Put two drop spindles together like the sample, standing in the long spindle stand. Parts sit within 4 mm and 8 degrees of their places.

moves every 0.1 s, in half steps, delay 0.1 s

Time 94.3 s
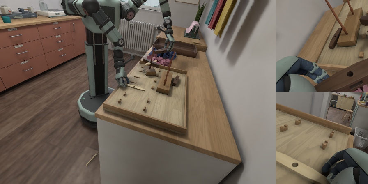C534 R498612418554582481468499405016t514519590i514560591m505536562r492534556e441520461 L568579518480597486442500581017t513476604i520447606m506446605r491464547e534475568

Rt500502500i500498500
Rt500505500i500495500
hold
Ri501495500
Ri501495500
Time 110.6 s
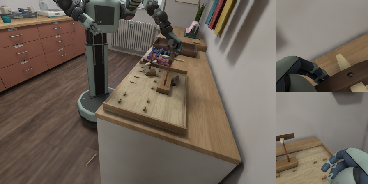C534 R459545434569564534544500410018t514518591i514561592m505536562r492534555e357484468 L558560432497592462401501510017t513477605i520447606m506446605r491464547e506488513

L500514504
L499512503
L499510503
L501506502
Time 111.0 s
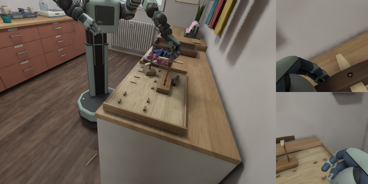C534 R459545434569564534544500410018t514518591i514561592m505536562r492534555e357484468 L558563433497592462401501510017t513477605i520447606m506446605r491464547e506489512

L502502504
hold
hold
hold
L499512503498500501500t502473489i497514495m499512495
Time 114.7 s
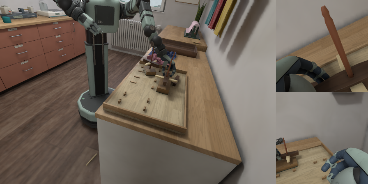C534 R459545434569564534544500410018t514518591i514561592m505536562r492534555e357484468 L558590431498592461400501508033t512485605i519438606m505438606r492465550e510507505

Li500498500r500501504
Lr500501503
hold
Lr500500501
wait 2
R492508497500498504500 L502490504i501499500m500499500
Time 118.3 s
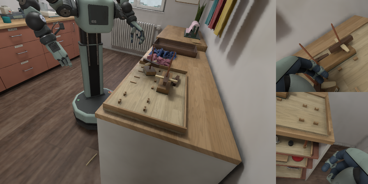C534 R422579404512590543567524430018t514518591i514561592m505536562r492534555e364488447 L504558465493594467402500521037t512486605i520435606m505435606r492466555e476462532

B498444522
B498440524
B498439524
B498440523
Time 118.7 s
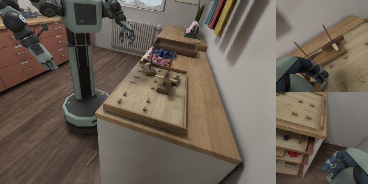C534 R411580391510590543572524435018t514518591i514561592m505536562r492534555e351488431 L489558458495594466401500515037t512486605i520435606m505435606r492466555e457462523

B498442522
B498445522
B499450520
B499455517
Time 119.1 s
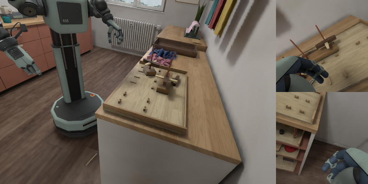C534 R400580377507589544576524440018t514518591i514561592m505536562r492534555e338488413 L473557449497594466400500508037t512486605i520435606m505435606r492466555e437462513

B498462515
B498469512
B499477509
B500486506
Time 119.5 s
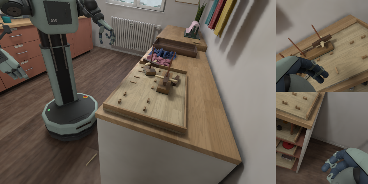C534 R393580367505589544579524443018t514518591i514561592m505536562r492534555e328488399 L462558443499594466400500503037t512486605i520435606m505435606r492466555e423462504

hold
hold
hold
hold
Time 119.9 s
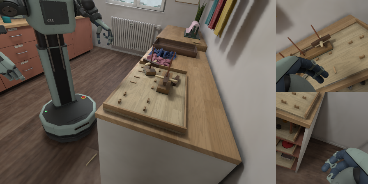C534 R393580366504590544579524444018t514518591i514561592m505536562r492534555e328488398 L462558442499594466400500502037t512486605i520435606m505435606r492466555e422462503

hold
hold
hold
hold
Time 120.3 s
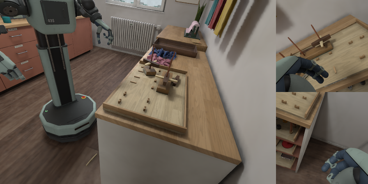C534 R393580366504589544579524444018t514518591i514561592m505536562r492534555e328488398 L461557442499594466400500502037t512486605i520435606m505435606r492466555e422462503

hold
hold
hold
R499502503 L499502503
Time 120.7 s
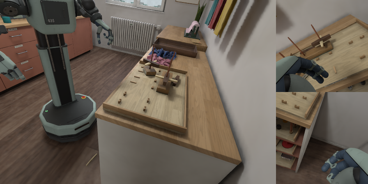C534 R393580366504590544579524444018t514518591i514561592m505536562r492534555e328488398 L462558442499594466400500502037t512486605i520435606m505435606r492466555e422462503

R499508503e504512498 L499508503e501512497
R499516503e502520499 L501516502e501520497
R501520502e502526499 L501522502e502526499
R501526502e502532499 L500528504e502532499
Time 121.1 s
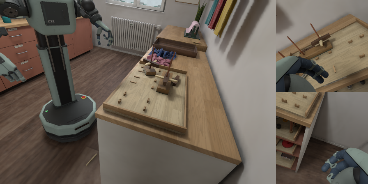C534 R393582366504590544579524444018t514518591i514561592m505536562r492534555e328491398 L462560442499594466400500502037t512486605i520435606m505435606r492466555e422466503

R499534503e502538499 L500534504e502538499
R500538504e502542499 L499538503e501542497
R500544504e503546496 L499544503e502544495
R499550503e506550495 L499552503e504548489
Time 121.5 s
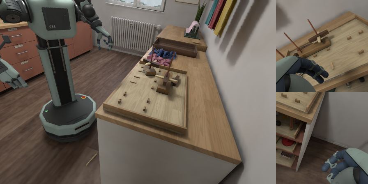C534 R393589366504590544579524444018t514518591i514561592m505536562r492534555e328497398 L462567442499594466400500502037t512486605i520435606m505435606r492466555e422472503

R501546502e504548496 L501548502e504546491
R501542502e504544498 L501544502e504544494
R499540503e504542498 L500540504e501542497
R497538504e504542498 L500538504e501542497
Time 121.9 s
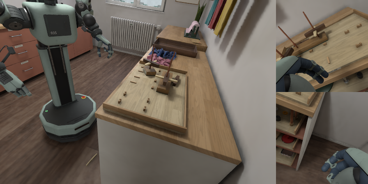C534 R393601366504590544579524444018t514518591i514561592m505536562r492534555e328510397 L462579442499594466400500502037t512486605i520435606m505435606r492466555e422484502

R499538503e502542499 L499538503e501542497
R501540502e504544498 L499540503e503544496
R501538502e502542499 L501538502e502542499
R500538504e502544499 L501540502e501544497
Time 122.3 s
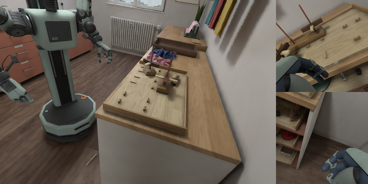C534 R393609366504590544579524444018t514518591i514561592m505536562r492534555e329516397 L462587442499594466400500502037t512486605i520435606m505435606r492466555e422491502

R500536504e502542499 L499538503e500542500
R499540503e504544498 L499540503e501544497
R499540503e504544498 L499540503e502542499
R501542502e503546496 L501544502e503544496
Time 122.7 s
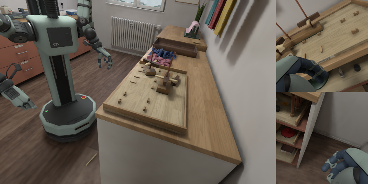C534 R393619366504590544579524444018t514518591i514561592m505536562r492534555e328528397 L462597442499594466400500502037t512486605i520435606m505435606r492466555e422502502

R501540502e502544499 L501540502e503542496
R499538503e502544499 L499540503e501542497
R499536503e502542499 L499538503e500542500
R499540503e504544498 L500542504e501544497
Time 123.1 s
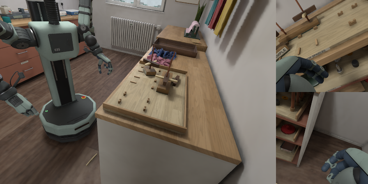C534 R393628366504590544579524444018t514518591i514561592m505536562r492534555e328537397 L462606442499594466400500502037t512486605i520435606m505435606r492466555e422511502

R499542503e504544498 L500542504e501544497
R501540502e502544499 L499540503e502542499
R501536502e502544499 L501536502e502542499
R499540503e502544499 L501540502e503542496
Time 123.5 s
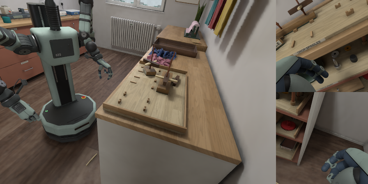C534 R393637366504590544579524444018t514518591i514561592m505536562r492534555e328546397 L461615442499594466400500502037t512486605i520435606m505435606r492466555e422520502

R499540503e502544499 L499540503e503544496
R499540503e504544498 L499542503e501544497
R501538502e502544499 L501540502e501544497
R501538502e502544499 L501540502e501542497
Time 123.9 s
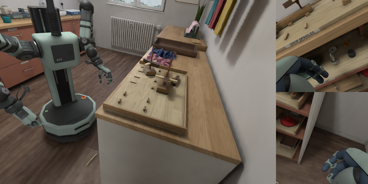C534 R393645366504590544579524444018t514518591i514561592m505536562r492534555e328553397 L462623442499594466400500502037t512486605i520435606m505435606r492466555e422527502

R498540501e504544498 L499540503e501542497
R499542503e504544498 L499542503e503544496
R501540502e504544498 L499540503e501544497
R501538502e502542499 L501538502e502542499
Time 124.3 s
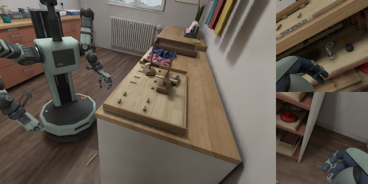C534 R393654366504590544579524444018t514518591i514561592m505536562r492534555e328562397 L462632442499594466400500502037t512486605i520435606m505435606r492466555e422536502

R499538503e502542499 L501540502e501542497
R499540503e502544499 L499542503e503544496
R501538502e502544499 L499540503e502542499
R501538502e502544499 L501538502e502542499
